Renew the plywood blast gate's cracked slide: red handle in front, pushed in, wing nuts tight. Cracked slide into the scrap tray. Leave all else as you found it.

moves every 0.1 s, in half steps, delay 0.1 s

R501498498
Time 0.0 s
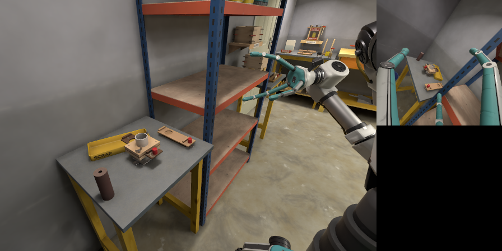C531 R557545396402507481481489597175t500404700i583548700m417548700e657593343

Rt500512505i495498503m505497503
Rt500556515i474488510m524486510
Rt500601510i443472514m554468515
Rt500630485i433467511m564462511
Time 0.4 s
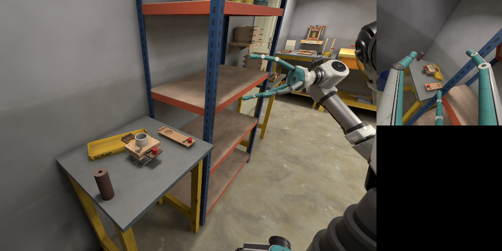C531 R557545396402507481481489597103t500462715i557536710m441534710e657593343

Rt500613462i441471503m557466503
Rt500565467m532481498
Rt500523484i490495499m510494499
Ri502501500m498501500
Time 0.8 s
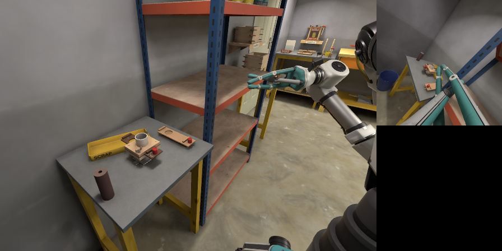C531 R557545396402507481481489597046t500573678i502509714m494501714e657593343

Rt500485509i501498490m501501489
Rt500455520i499494464m499502464
Rt500437519i509498446m494506441
Rt500448511i512501446m492508450
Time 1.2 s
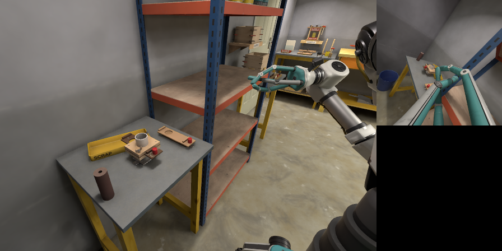C531 R557545396402507481481489597015t500531697i503505681m496499677e657593343

Rt500471503i510503467m492508474
Rt500487502i501503486m495505493
Rt500495500i502502496m497502494
Rm499501495
